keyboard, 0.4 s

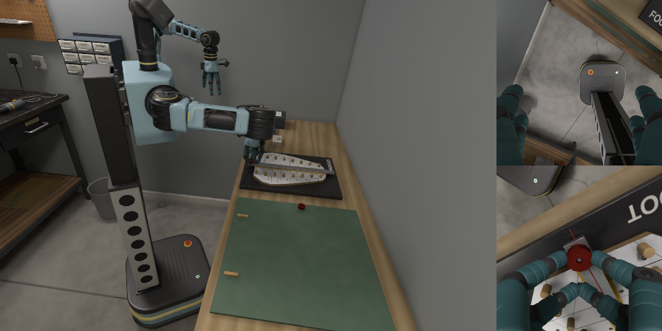R 58 619 1019, 7 100 -5, 56 0 83, 20, tips 19 -18 131, 19 18 131, -19 5 126, -19 -7 126. L -161 386 1293, 0 100 0, 40 0 -92, 112, tips 19 66 131, 19 -66 131, -19 -66 131, -19 66 131. Base. Camera 678, 3 54 84, 100 -5 0

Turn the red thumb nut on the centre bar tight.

R> a13 s6 e49 x15 thumb 0 1 0 index 0 -2 0 ring 0 1 0
